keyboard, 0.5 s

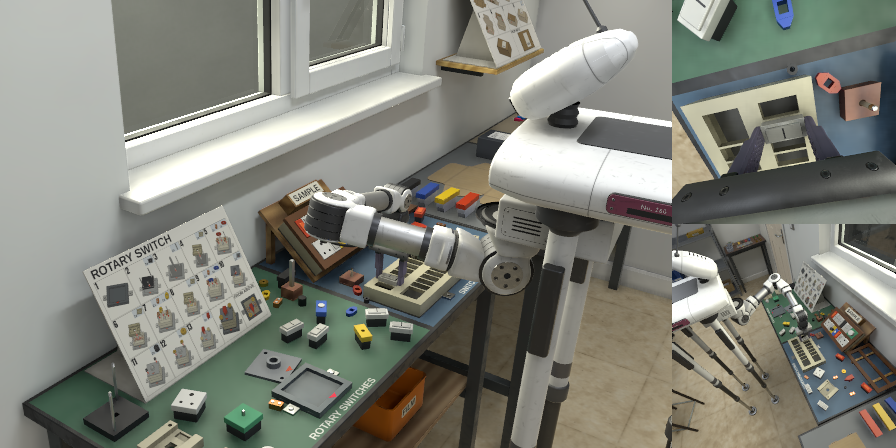R 166 918 1663, -1 100 0, -84 0 55, 54. Base. Camera 971, 1 42 91, 100 -3 0

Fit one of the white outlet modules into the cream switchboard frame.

> r2 z15
